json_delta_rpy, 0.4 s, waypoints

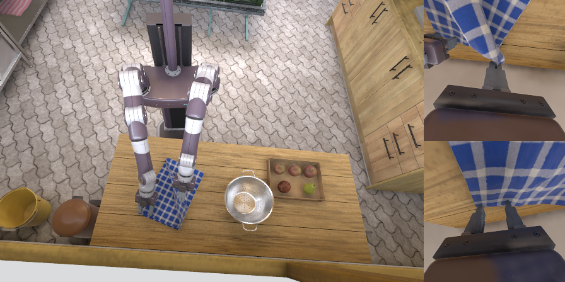R 687 -161 27, 53 -15 -83, 28 96 1, 45. L 659 23 144, 54 -15 -82, 27 96 0, 2. Camera 868 51 1208, -42 12 -90, 9 99 9

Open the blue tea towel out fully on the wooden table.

{"right": {"position": {"x": 0.4, "y": -0.1, "z": -7.3}, "rotation": {"roll": -0.1, "pitch": 0.1, "yaw": 0.1}}, "left": {"position": {"x": 0.1, "y": 0.0, "z": 0.0}, "rotation": {"roll": 0.0, "pitch": 0.0, "yaw": 0.1}, "grip": 0.00}}
